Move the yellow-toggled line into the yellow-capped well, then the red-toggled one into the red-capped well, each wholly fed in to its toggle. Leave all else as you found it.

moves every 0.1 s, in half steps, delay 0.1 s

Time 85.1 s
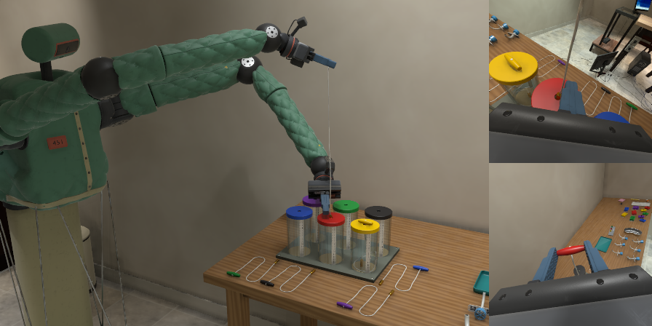C518 R565568687591541510511500401049e395563639 L559686685494544410400500506000e492580808

R498544500 L507450539500500500530
R494554499499500504500 L512452522
R495562497499500504500 L517458503500500500534
R498568498499500506500 L514464479
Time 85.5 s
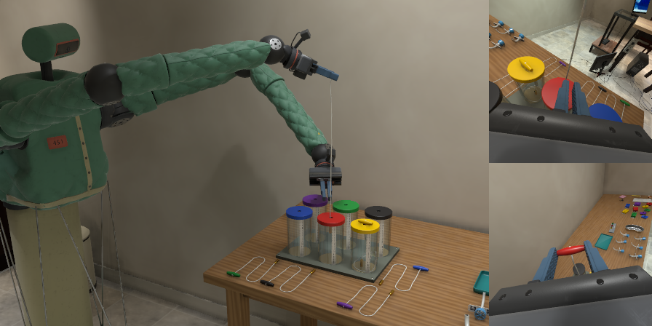C518 R566579687590543510511500401049e396568637 L562677691494544410400500506029e490576811

R498568500 L507474462500500500496
R496564501499500504500 L498482458e514504441
R494550501499500504500 L494488467
R492534501 L495490483
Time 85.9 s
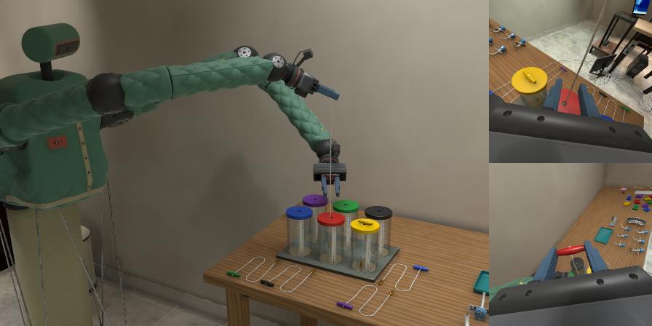C518 R567593686588546510512500401049e397573636 L564673684494544410400500506030e490573805

R492520503 L495494497
R494508503
hold
hold
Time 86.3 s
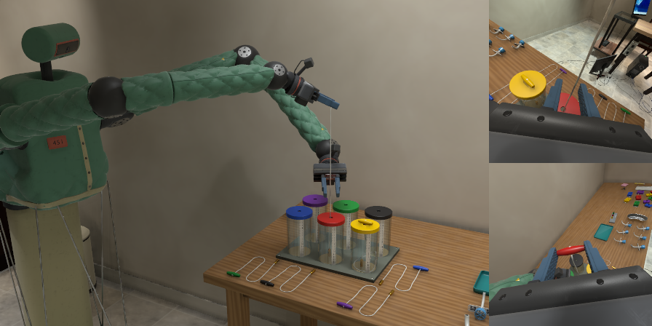C518 R567598687588547510511500401049e398574636 L563673683494543410400500506030e490573805

hold
R494494499
L496496501
hold
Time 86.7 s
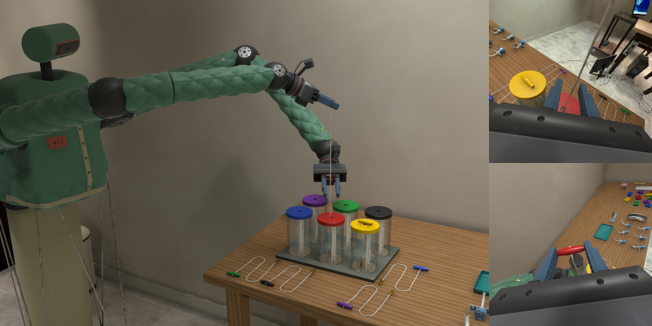C518 R567598687588547510511500401049e398574636 L564673683494544410400500506030e490573805

R494496501
L498494500
L498494500500500500470
R492496499 L492496499
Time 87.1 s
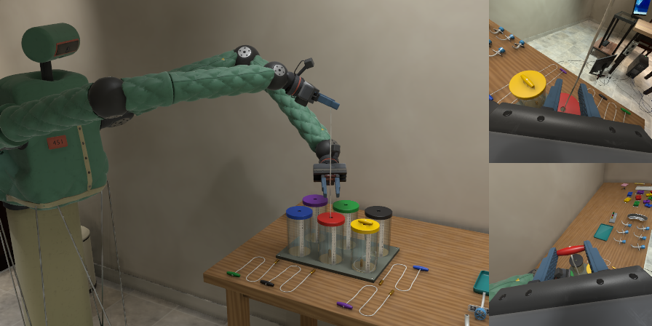C518 R567598687588547510511500401049e398574636 L564673683494543410400500506030e491573805

R490496500 L486496501
R490502500 L486502501
R492514501500500502500 L492512501502500500500
R494530501501500504500 L496530501
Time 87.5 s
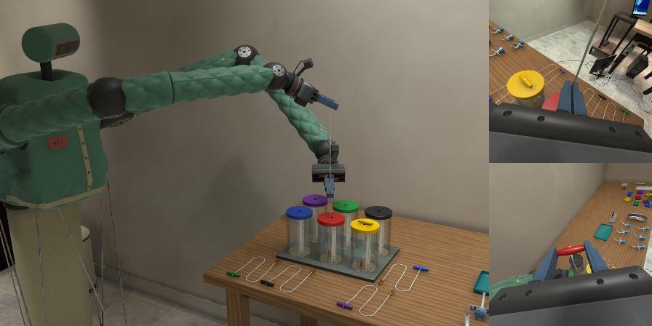C518 R566599687588547510511500401049e397575635 L562674683494544410400500506001e491574805

R496542501 L498542500
R496550499499500504500 L498550502
R494550499 L498548500
R492542501501500504500 L496542501
